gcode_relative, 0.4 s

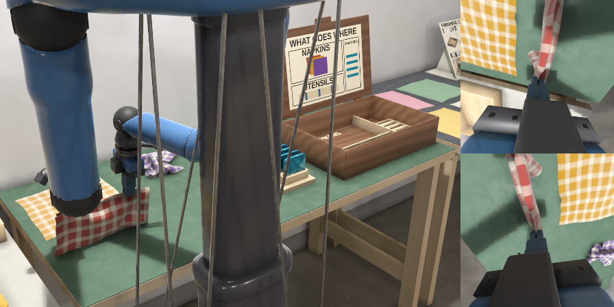R 500 -75 925, 15 1 -99, 99 0 15, 2. L 501 79 926, 16 0 -99, -99 0 -16, 2. Base. Camera -783 507 1678, 73 -53 -42, -59 -81 -1

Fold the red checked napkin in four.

T1 G91 G1 X-26.2 Y0.5 Z-17.7 A0.0 B-6.2 C-0.2 S2.9
T2 G91 G1 X-25.2 Y0.4 Z-16.8 A-0.1 B-6.3 C0.0 S3.0
